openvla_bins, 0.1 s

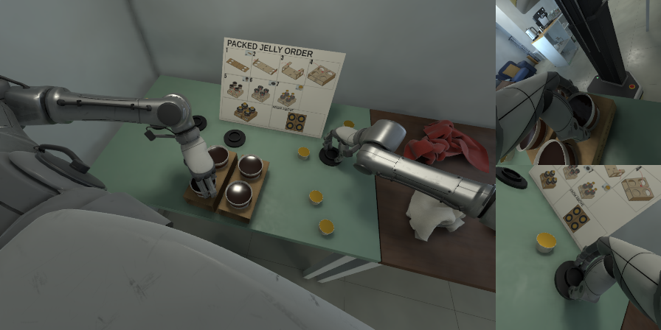R 308 -44 793, 0 54 84, -28 -81 52, 44, tips 14 21 134, 26 81 135, 7 81 135, -11 43 69. L -138 54 666, 0 54 84, -53 -71 46, 70, tips 12 -8 134, 25 -93 135, 7 -94 135, -11 -47 60. Base. Head 28 57. Camera 669, 0 -54 -84

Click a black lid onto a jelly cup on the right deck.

124 124 120 128 128 128 70 128 128 128 128 127 128 128 128 128 128 128 128 128 128 128 128 128 128 174 128 129 128 128 128 128 128 128 128 128 128 128 128 128 128 128 128
